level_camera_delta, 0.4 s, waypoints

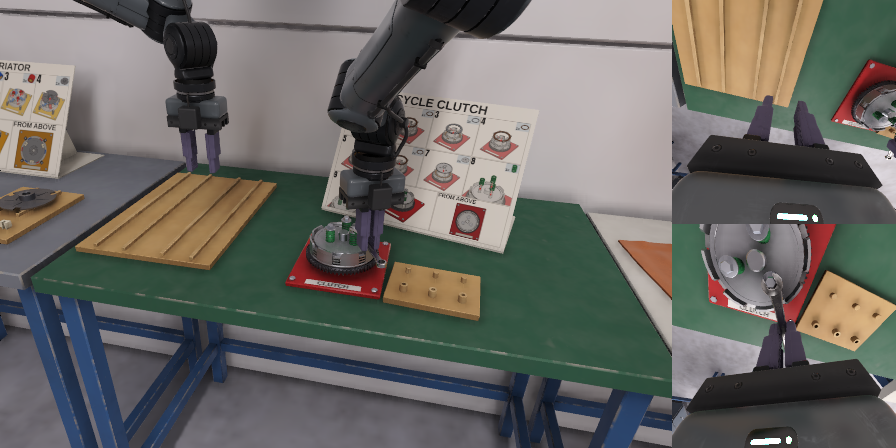R 67 389 690, 0 100 -1, 96 0 29, 10. L -237 311 825, 0 100 0, 99 0 -12, 32. Base. Camera 488, 1 46 89, 100 -3 0

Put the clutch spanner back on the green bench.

R505500498500496500490 L500500500 B500500500
